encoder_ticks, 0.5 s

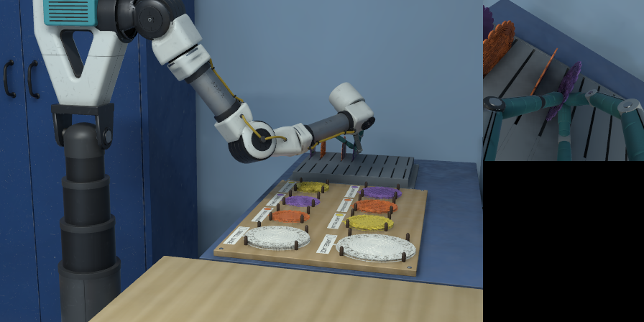R joints 10 31 38 75 -126 62 -136, 624 -615 859, 79 0 -61, 0 -100 0, 0, tips 0 -7 199, 4 4 199, -5 4 199. Torso joints 385. Base. Camera -1578 -878 1300, 94 27 -22, 28 -96 0
2166,2398,2480,2902,609,2755,496,0,0,-7,199,4,4,199,-5,4,199,385,0,0,2048

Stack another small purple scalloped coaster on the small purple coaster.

2139,2417,2509,2983,612,2817,550,1,0,4,196,-6,-5,194,7,-4,194,386,0,0,2048
